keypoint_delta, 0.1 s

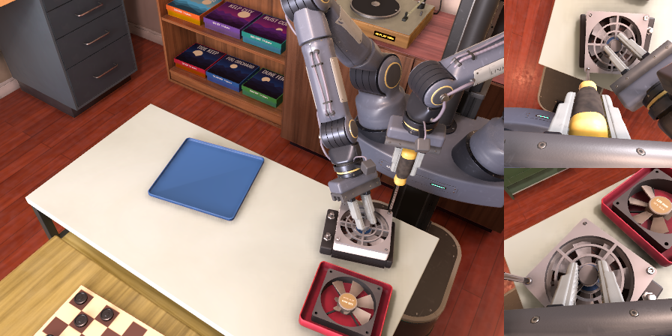R 269 880 683, 32 77 -56, -87 0 -49, 24. L 337 739 724, 0 100 0, -95 0 30, 31. Base. Camera 963, 0 72 70, 100 0 0

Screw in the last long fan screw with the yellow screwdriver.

R500500500488500493512500507 L501503500522499511476499489 B500500500
